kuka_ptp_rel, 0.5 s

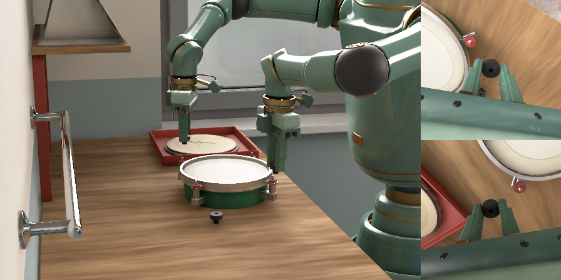R joints 108 24 -116 82 -103 80 -127, 562 -139 112, 0 0 -100, 36 93 0, 25. L joints 95 39 -99 122 108 -98 127, 408 136 114, 2 0 -100, -22 98 0, 27. Torso joints 256. Base. Camera 859 1525 583, -20 -94 -28, -98 21 0

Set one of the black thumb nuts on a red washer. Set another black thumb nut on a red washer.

R: PTP_REL {A1 -0.27, A2 -9.26, A3 0.05, A4 -9.70, A5 3.42, A6 1.59, A7 -32.32}
R: GRIP(20.6)
L: PTP_REL {A1 3.73, A2 -7.80, A3 -2.83, A4 -2.41, A5 1.72, A6 2.88, A7 30.81}
L: GRIP(20.8)
